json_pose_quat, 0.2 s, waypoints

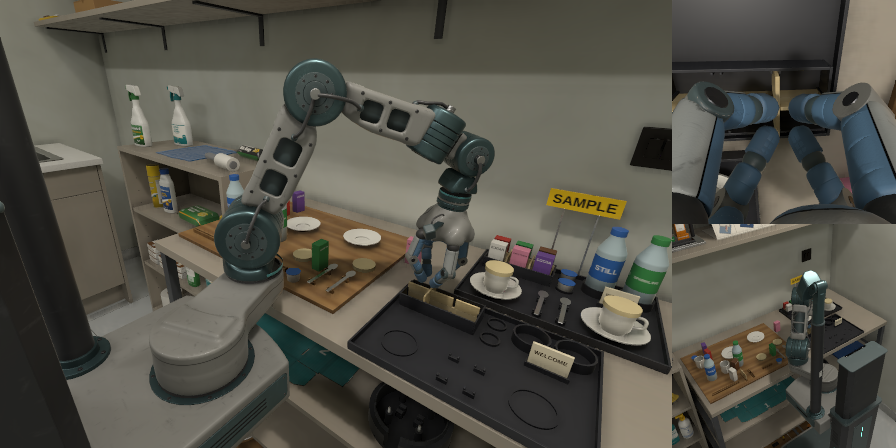R 472 -204 944, -3 10 -99, 70 71 6, 19, tips 0 -19 157, 19 0 157, 0 19 157, -19 0 157. Base. Camera -156 -414 1319, 74 55 -39, 60 -80 3
{"arm": {"position": [0.472, -0.204, 0.944], "rotation": [0.032, -0.375, -0.925, -0.043], "gripper": 0.019, "thumb": [0.000, -0.019, 0.157], "index": [0.019, 0.000, 0.157], "middle": [0.000, 0.019, 0.157], "ring": [-0.019, 0.000, 0.157]}, "base": [0.000, 0.000, 0.000]}

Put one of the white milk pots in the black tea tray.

{"arm": {"position": [0.461, -0.192, 0.954], "rotation": [0.036, -0.373, -0.927, -0.008]}, "base": [0.000, 0.000, -0.001]}
